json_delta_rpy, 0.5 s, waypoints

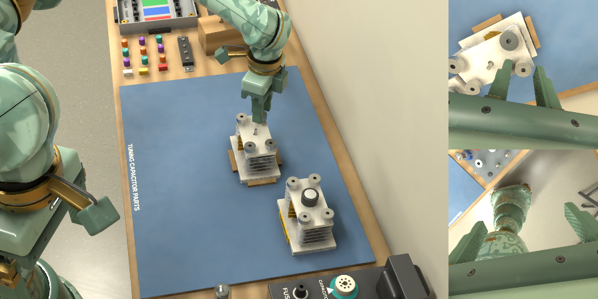R 385 -220 1308, -1 0 -100, 0 -100 0, 110. L 454 410 969, 0 0 -100, 15 99 0, 31. Base. Camera 663 -512 1864, -20 65 -73, 95 30 0

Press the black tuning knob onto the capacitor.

{"right": {"position": {"x": -0.1, "y": -0.2, "z": 0.0}}, "left": {"position": {"x": -6.5, "y": 92.5, "z": 16.3}, "rotation": {"roll": 0.1, "pitch": 0.0, "yaw": 31.7}, "grip": 0.39}}
